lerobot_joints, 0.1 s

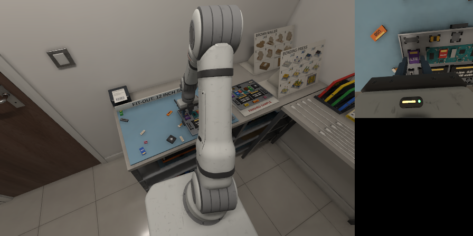R joints 11 30 119 0 30 -18, 506 -88 43, 0 0 -100, 13 -99 0, 34. Torso joints 492. Base. Head -17 52. Camera -4 128 697, 59 -18 -78, -29 -96 0
{"j1.pos": 11.1, "j2.pos": 30.4, "j3.pos": 119.4, "j4.pos": -0.3, "j5.pos": 30.1, "j6.pos": -18.3, "grip.pos": 31, "t1.pos": 491.7, "forward.pos": 0.0, "left.pos": 0.0, "turn_left.pos": 0.0, "pan.pos": -17.1, "tilt.pos": 51.5}

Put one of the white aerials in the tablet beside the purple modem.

{"j1.pos": 9.1, "j2.pos": 28.3, "j3.pos": 120.1, "j4.pos": -0.3, "j5.pos": 31.5, "j6.pos": -18.2, "grip.pos": 40, "t1.pos": 491.6, "forward.pos": 0.1, "left.pos": 0.0, "turn_left.pos": 0.0, "pan.pos": -17.1, "tilt.pos": 51.5}
